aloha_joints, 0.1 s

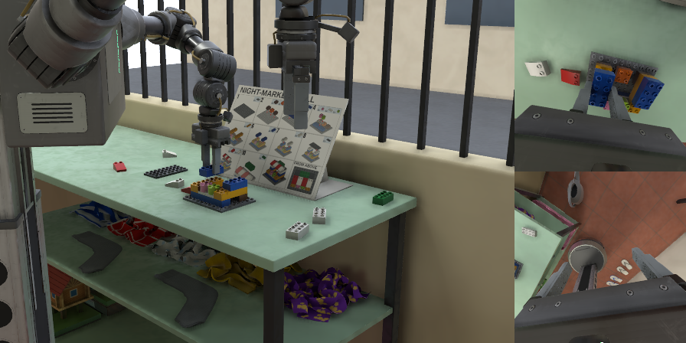R joints 132 40 -116 117 -78 29 163, 459 -292 363, 0 0 -100, 0 -100 0, 110. L joints 88 67 -115 130 -69 -17 10, 332 402 82, -1 0 -100, 64 -77 0, 31. Torso joints 767. Base. Camera 302 -1313 560, 9 96 -27, 100 -9 0
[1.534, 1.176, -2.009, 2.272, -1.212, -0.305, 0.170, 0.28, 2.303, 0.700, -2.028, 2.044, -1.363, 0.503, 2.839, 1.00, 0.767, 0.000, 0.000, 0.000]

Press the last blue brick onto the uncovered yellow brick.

[1.534, 1.174, -2.009, 2.271, -1.212, -0.304, 0.169, 0.00, 2.302, 0.699, -2.029, 2.042, -1.363, 0.503, 2.838, 1.00, 0.766, 0.000, 0.000, 0.000]
